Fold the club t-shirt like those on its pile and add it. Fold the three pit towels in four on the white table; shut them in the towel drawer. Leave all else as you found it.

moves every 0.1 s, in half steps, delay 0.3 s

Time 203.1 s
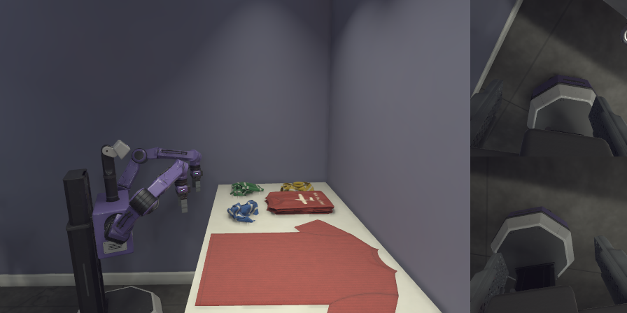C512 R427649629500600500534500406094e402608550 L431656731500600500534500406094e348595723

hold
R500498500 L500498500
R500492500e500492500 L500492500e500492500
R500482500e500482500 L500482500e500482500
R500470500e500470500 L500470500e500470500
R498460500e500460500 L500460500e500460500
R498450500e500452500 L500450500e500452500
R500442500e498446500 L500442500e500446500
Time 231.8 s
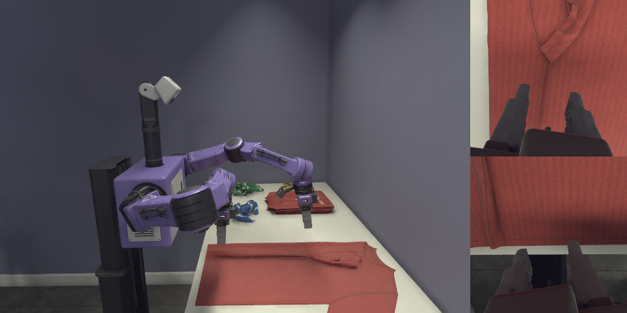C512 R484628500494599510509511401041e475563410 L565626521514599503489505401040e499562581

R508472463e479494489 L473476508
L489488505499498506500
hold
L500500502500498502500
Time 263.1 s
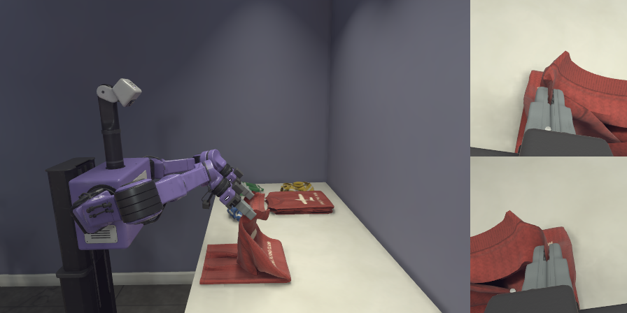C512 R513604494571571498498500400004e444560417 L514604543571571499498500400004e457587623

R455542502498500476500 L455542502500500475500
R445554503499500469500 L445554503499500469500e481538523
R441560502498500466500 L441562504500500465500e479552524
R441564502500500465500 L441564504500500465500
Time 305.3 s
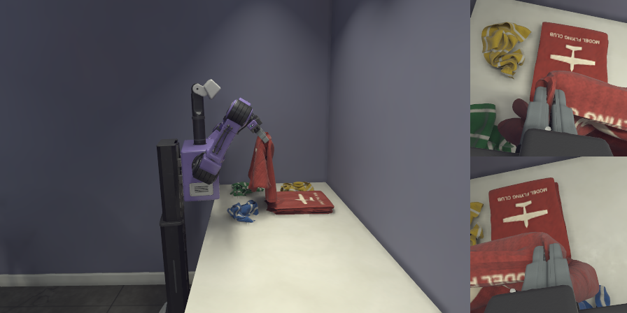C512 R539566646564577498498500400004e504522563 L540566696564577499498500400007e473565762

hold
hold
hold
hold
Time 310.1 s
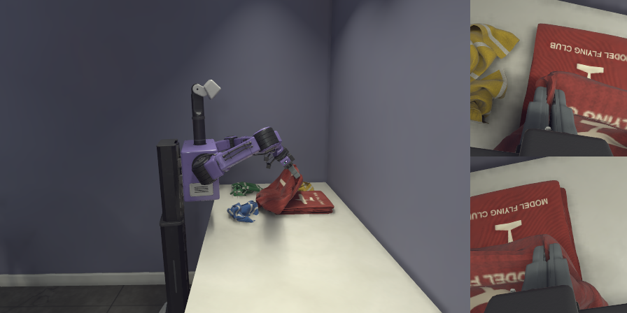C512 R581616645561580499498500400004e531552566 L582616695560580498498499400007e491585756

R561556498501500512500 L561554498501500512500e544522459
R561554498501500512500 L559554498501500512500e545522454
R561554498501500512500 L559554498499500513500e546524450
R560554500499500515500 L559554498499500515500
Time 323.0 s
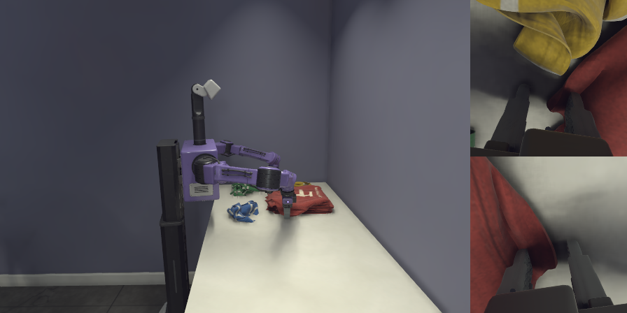C512 R562661627503597524489525404040e530584539 L558662719504599487529486405040e481593761

R500502510 L502502491
R500502510500500500492 L504502491500500500494
R500502510 L504502491
R502504510500500500496 L504504491500500500494
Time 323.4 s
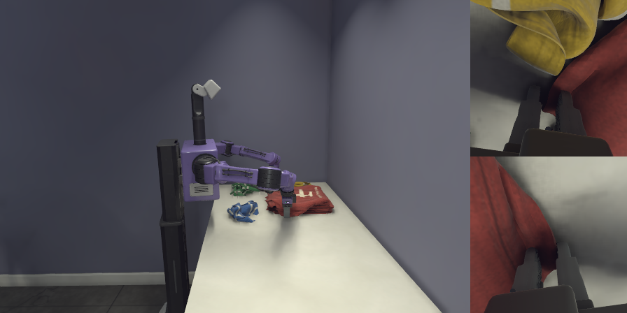C512 R562662628503597524489525404019e531585540 L559662717504599487529486405020e482593760

R502504510 L504504491
R502504510 L502504491
hold
hold
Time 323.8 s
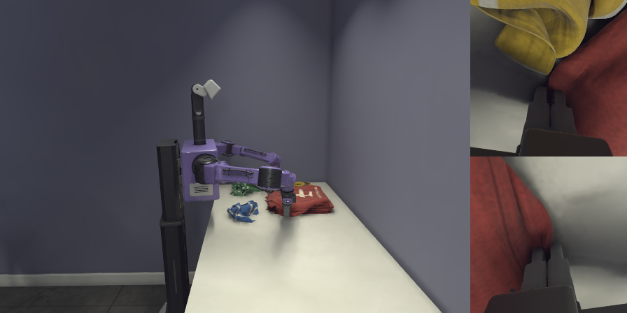C512 R562662629503597525489525404006e531585541 L559662716504599487529486405006e483593760

hold
R501502504500500500495 L501502498500500500495
R501504504
L501504498
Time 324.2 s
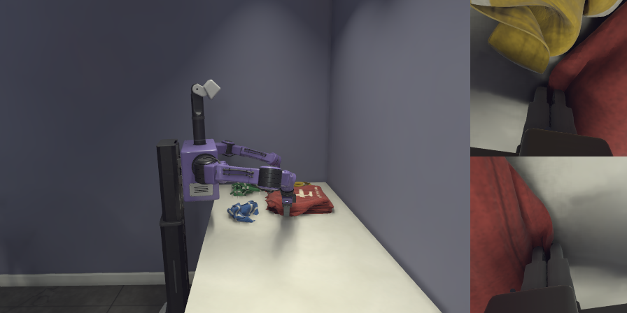C512 R562662630503597525489525404005e532585542 L559663715505599487529486405006e483593759

hold
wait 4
R501490498497498497500 L502486500500504498500
R504474491496498493500 L504468499501506494500
R505452485495496487500 L506442499502510489500
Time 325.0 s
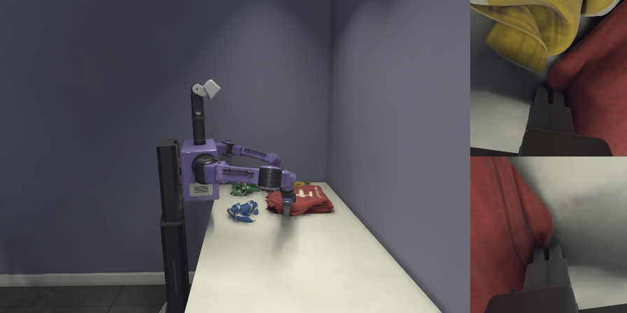C512 R562662631503597525489525404003e532585542 L559663714505599487529487405003e484593759

R505436478495496487500 L508422498503510487500e482484510
R505424476494496485500 L507410496505510485500e487482507
R507422478495498487500e484464475 L509406496503510487500
R510420481496498484500e485468479 L512406497503510485500
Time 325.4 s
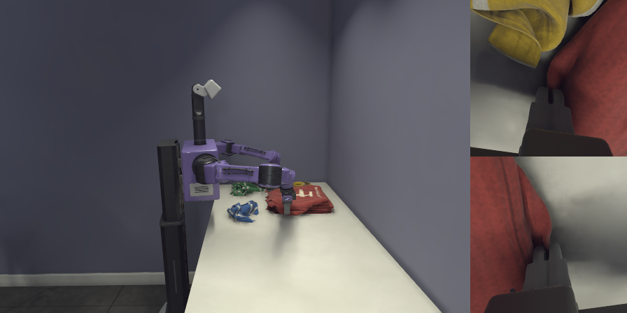C512 R563657629507597523492523403003e531582541 L560657714508599488525486404003e483592760

R512422483496498484500 L516408496502510483500
R515420484495496481500 L519406495502510481500
R521420483495496479500 L525408494501508479500
R525420486496498476500 L531408493501508477500
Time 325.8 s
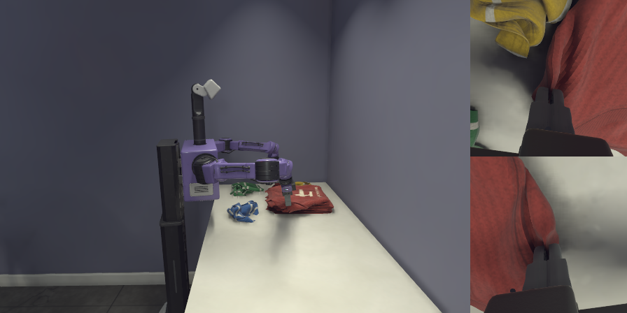C512 R564644626515597521495522402003e529576537 L562641714516598489518486403003e480588761

R530422487497498478500e485472487 L535412494501508477500
R532424488497498480500e485474487 L539412491501508479500
R534424488497498480500e488478493 L539412493501508479500
R534424488498498482500e488476495 L541412492502506481500
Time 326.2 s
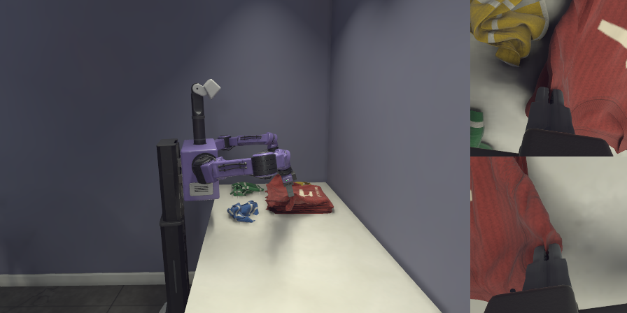C512 R568631623526595519499520402003e526569534 L566626713527596489511485402003e480584762

R534424488498498482500e489476496 L541414492502506481500
R535424490496498482500e491478498 L543414490500506482500
R537424489496498482500 L543414490500506484500
R537422489498498482500 L543414492500506484500
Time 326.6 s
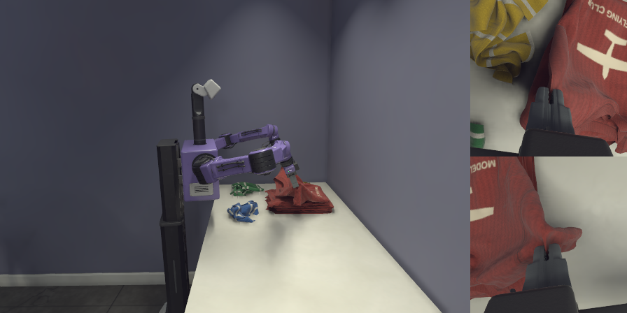C512 R573618621536591518503518402003e524565533 L573611712537592488505485401003e482581761

R535426490498498484500 L541416492500506484500
R529438491499500486500 L535430494501504485500e525488484
R521454493 L525446494502502489500
R512474497499500494500 L516470496
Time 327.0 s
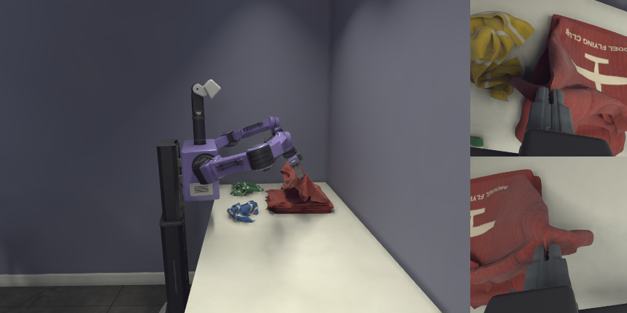C512 R579606619545588517506516401003e522561532 L580597710545588487500485401003e487577758

hold
L502496500500500498500
R500498500
hold
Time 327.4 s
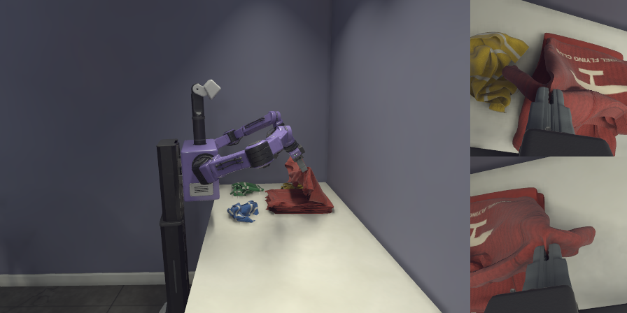C512 R582599618549585516506515401003e521559533 L584589709550586487498485401003e490575756

hold
hold
hold
hold
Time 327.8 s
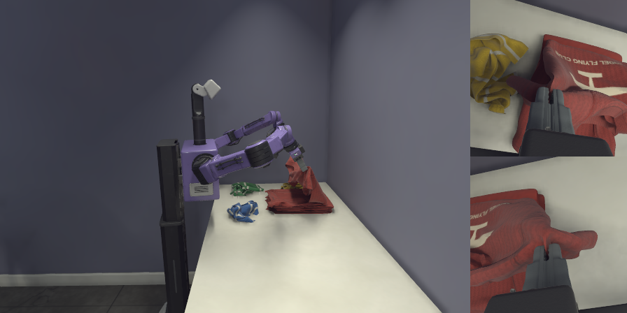C512 R583598618550585516507515401003e521558533 L585588709551585486498485401003e490575756

hold
hold
hold
hold
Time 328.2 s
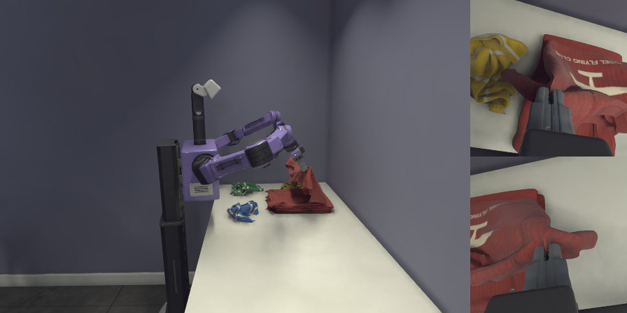C512 R583598618550585516507515401003e521558533 L585588709551585486498485401003e490575756

hold
hold
hold
hold
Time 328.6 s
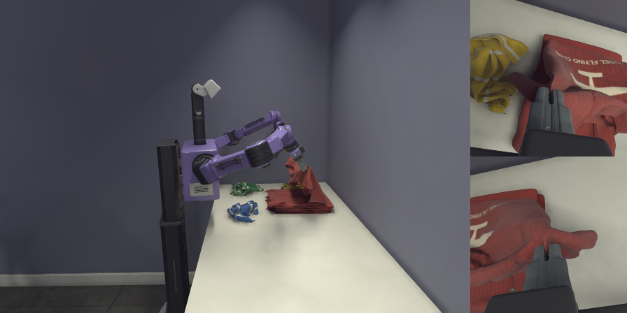C512 R583598618550585516507515401003e521558533 L585588709551585486498485401003e490575756

hold
hold
hold
hold
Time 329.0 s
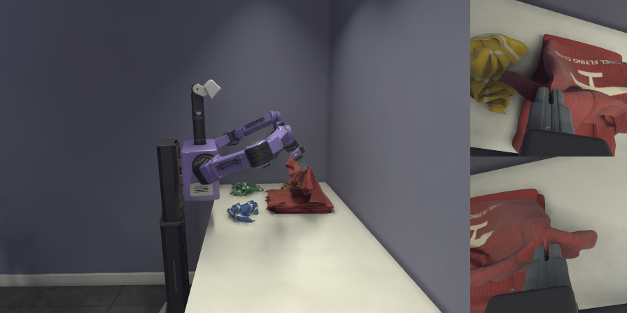C512 R583598618550585516507515401003e521558533 L585588709551585486498485401003e490575756

hold
hold
hold
hold
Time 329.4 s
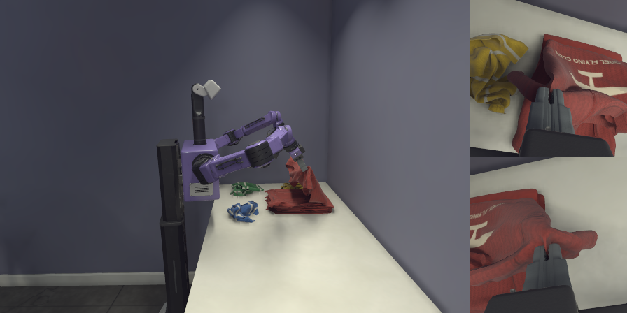C512 R583598618550585516507515401003e521558533 L585588709551585486498485401003e490575756

hold
R512484497499498496500 L510480500499500496500
R525464494500498492500 L524460498500500492500
R542436488501496487500e500498502 L538430497501500487500
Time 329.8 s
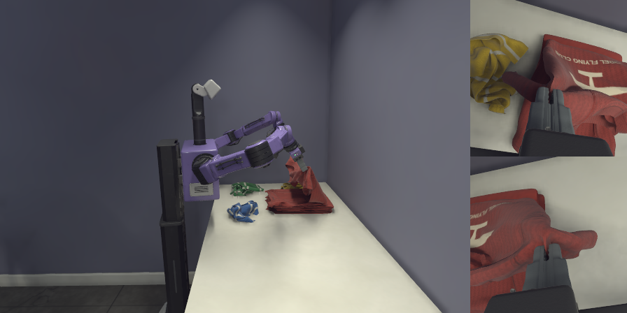C512 R583598618550585516507515401003e521558533 L585588709551585486498485401003e490575756

R552418484500496484500 L545410498502500483500
R553404481499496480500 L544394496501500479500
R549394480501496477500 L540386495501500477500e529464468
R539388481501496477500 L532382495503500477500e524466470
